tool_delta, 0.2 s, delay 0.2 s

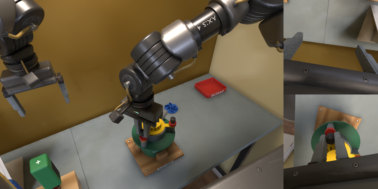R -15 452 356, 0 100 0, -85 0 53, 16. L -292 346 377, 0 100 0, -91 0 -41, 110. Camera 1432, -3 65 76, 100 4 0

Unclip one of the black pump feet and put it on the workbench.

R446494461500500500484 L501499499500500500500
